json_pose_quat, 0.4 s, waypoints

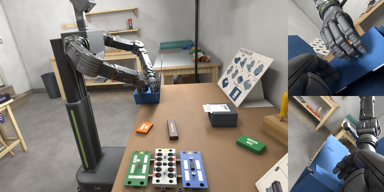R 411 -106 926, 0 23 -97, 4 97 23, 46, tips 13 11 104, 18 70 105, 4 69 105, -11 71 102, -23 71 92. L 475 -42 909, 13 -43 -89, -25 86 -45, 43, tips 13 -12 105, 17 -67 105, 3 -67 105, -10 -68 102, -23 -69 92. Base. Camera 619 -1187 1360, -16 91 -38, 99 14 -10
{"right": {"position": [0.411, -0.106, 0.926], "rotation": [0.000, 0.018, 0.993, 0.114], "gripper": 0.046, "thumb": [0.013, 0.011, 0.104], "index": [0.018, 0.070, 0.105], "middle": [0.004, 0.069, 0.105], "ring": [-0.011, 0.071, 0.102], "little": [-0.023, 0.071, 0.092]}, "left": {"position": [0.475, -0.042, 0.909], "rotation": [0.033, -0.136, 0.963, -0.230], "gripper": 0.043, "thumb": [0.013, -0.012, 0.105], "index": [0.017, -0.067, 0.105], "middle": [0.003, -0.067, 0.105], "ring": [-0.010, -0.068, 0.102], "little": [-0.023, -0.069, 0.092]}, "base": [0.000, 0.000, 0.000]}

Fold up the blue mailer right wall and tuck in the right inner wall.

{"right": {"position": [0.414, -0.101, 0.915], "rotation": [0.002, 0.019, 0.993, 0.114], "gripper": 0.026, "thumb": [0.013, 0.021, 0.103], "index": [0.018, 0.063, 0.105], "middle": [0.004, 0.064, 0.105], "ring": [-0.011, 0.065, 0.102], "little": [-0.023, 0.067, 0.092]}, "left": {"position": [0.475, -0.041, 0.909], "rotation": [0.033, -0.136, 0.963, -0.231], "middle": [0.003, -0.068, 0.105]}}
